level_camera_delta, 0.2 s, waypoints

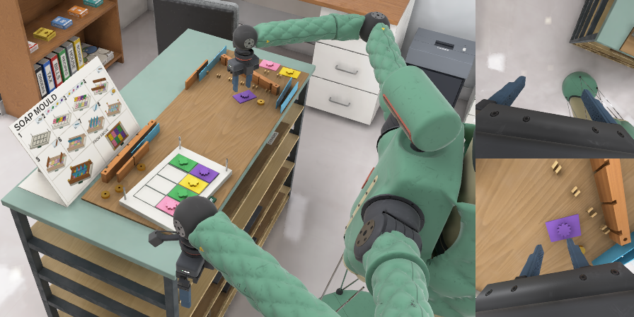R 73 1211 1697, 0 100 0, 84 1 54, 46. L -42 1026 701, 0 100 0, 32 0 95, 110. Base. Camera 1289, 3 68 73, 100 -5 0

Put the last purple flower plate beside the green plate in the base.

R514504526500498500500 L500500499500500500500 B500501500
